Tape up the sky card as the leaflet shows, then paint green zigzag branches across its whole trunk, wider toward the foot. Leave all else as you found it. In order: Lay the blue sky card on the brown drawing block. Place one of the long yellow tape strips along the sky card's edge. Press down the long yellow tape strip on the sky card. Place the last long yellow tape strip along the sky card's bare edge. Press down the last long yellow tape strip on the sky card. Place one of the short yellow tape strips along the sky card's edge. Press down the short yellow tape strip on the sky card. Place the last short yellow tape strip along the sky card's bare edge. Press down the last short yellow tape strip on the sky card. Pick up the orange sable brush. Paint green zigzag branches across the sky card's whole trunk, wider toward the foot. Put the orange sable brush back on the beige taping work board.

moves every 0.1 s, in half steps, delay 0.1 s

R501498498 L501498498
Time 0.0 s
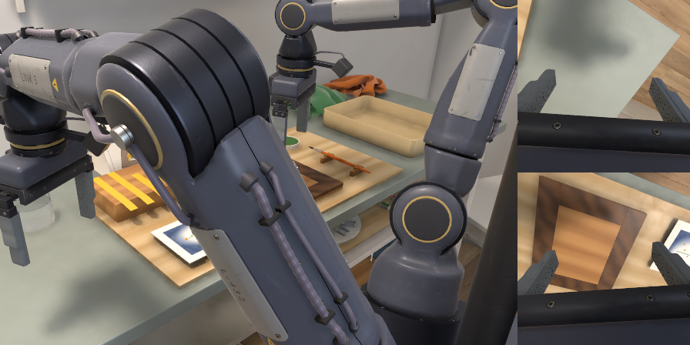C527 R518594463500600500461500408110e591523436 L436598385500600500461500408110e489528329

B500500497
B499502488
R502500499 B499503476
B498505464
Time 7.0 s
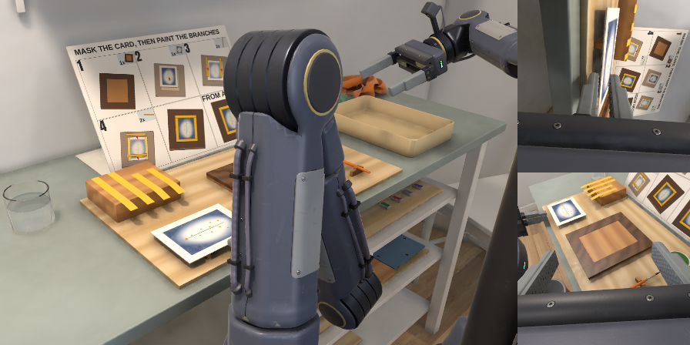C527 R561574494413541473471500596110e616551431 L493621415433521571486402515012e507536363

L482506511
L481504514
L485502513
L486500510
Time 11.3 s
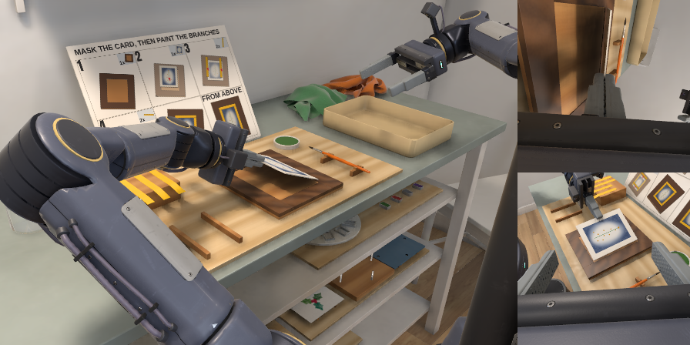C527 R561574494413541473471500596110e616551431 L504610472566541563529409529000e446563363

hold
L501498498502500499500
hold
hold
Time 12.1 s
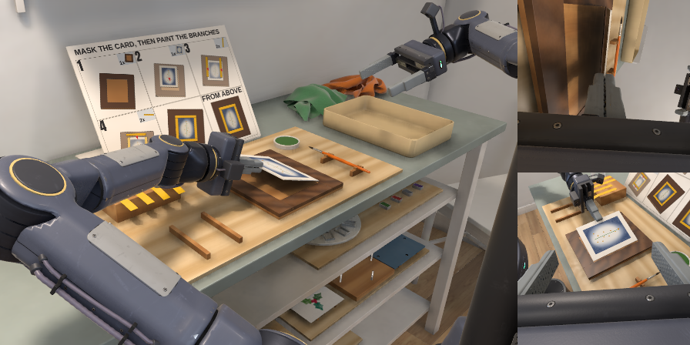C527 R561574494413541473471500596110e616551431 L504612472568534565525406523000e439572362

hold
L501502498e494510502
Le494510502
hold
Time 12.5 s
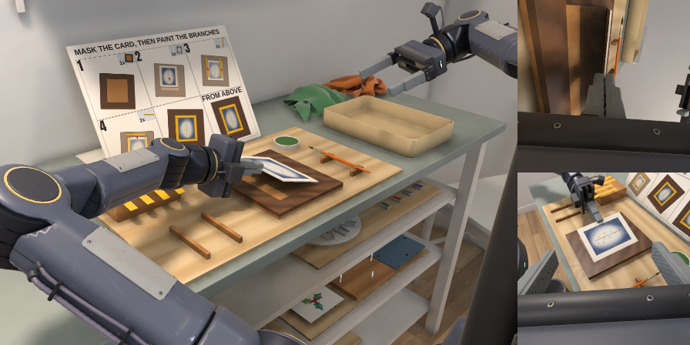C527 R561574494413541473471500596110e616551431 L504613472568533565525406523000e437575363

hold
hold
hold
L501498498500500500520
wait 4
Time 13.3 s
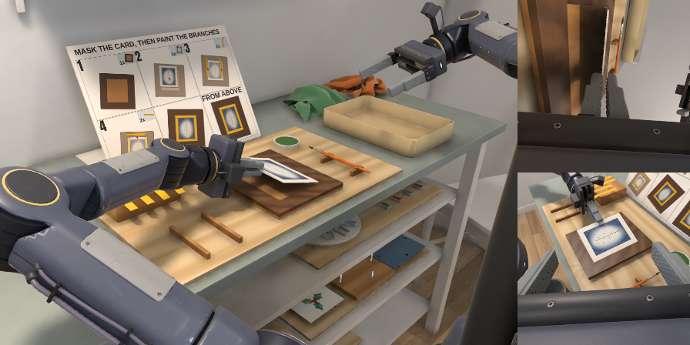C527 R561574494413541473471500596110e616551431 L504613472568533565525406523013e437576363

L499500498
L499500498497500503500
L499504498487500514500e526464509
L501506498479502523500
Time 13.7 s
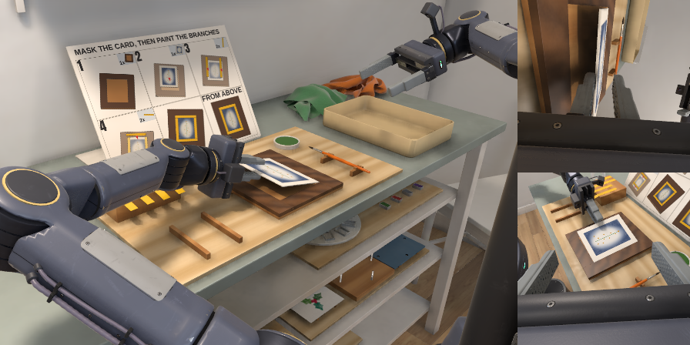C527 R561574494413541473471500596110e616551431 L504614472568534564525406524021e437576363

L501508498476502526500
L499510498475500528500
L499510498475500528500
L499508498475500528500
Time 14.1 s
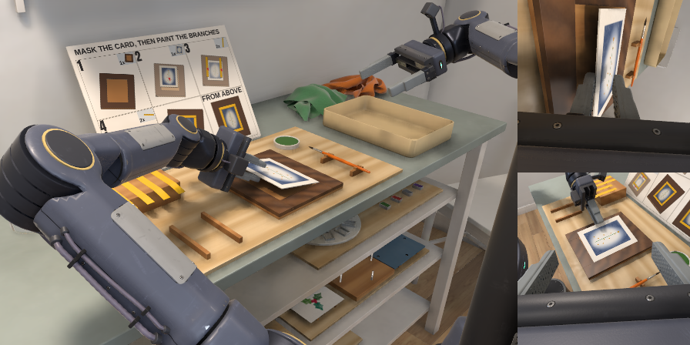C527 R561574494413541473471500596110e616551431 L504615472561555557540416537021e447563366

L497508497475500528500
L499508496475498528500
L499508498475498528500
L499510498475500528500
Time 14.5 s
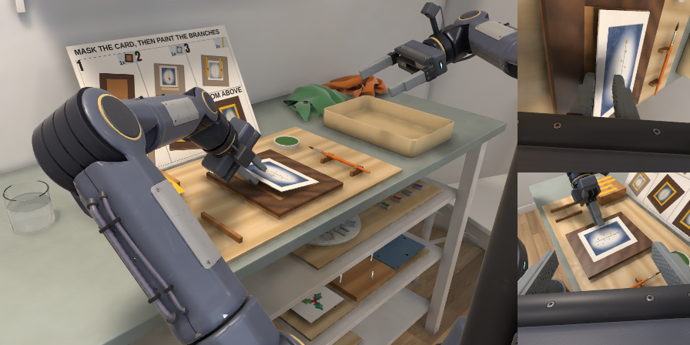C527 R561574494413541473471500596110e616551431 L504617472549575545555434551021e458555371

L499510498477500527500
L499508496480500524500
L496502493487500514500
L491498490
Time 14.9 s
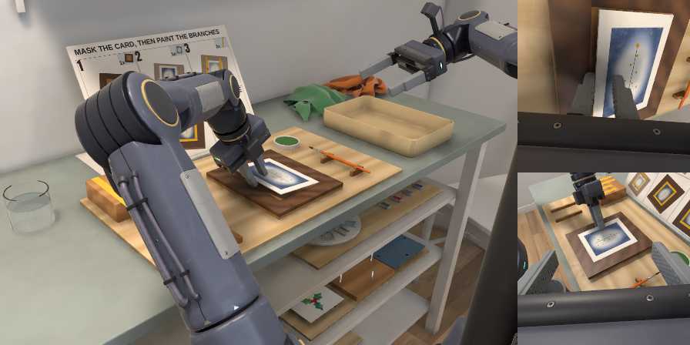C527 R561574494413541473471500596110e616551431 L503619472533589531565455561021e467553378

L488492487
L487486485
L482474482
L482466482
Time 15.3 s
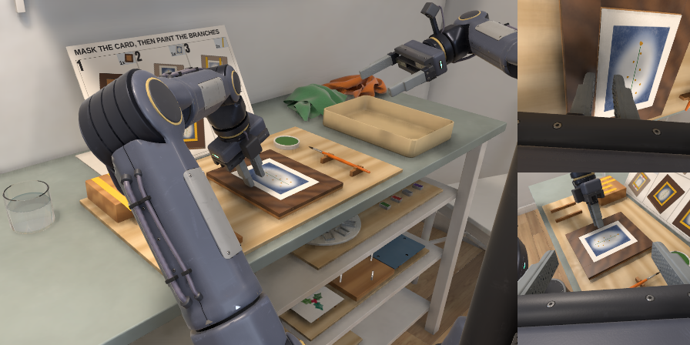C527 R561574494413541473471500596110e616551431 L502618470531591529566458562021e467552377

L488476489
hold
hold
L501498498
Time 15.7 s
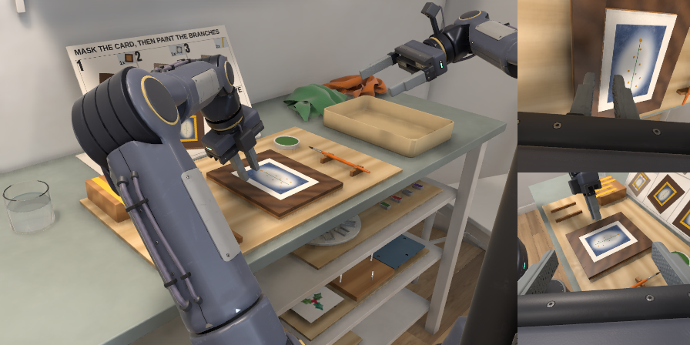C527 R561574494413541473471500596110e616551431 L499614468531591529566457562021e466551374

hold
hold
hold
L501496498
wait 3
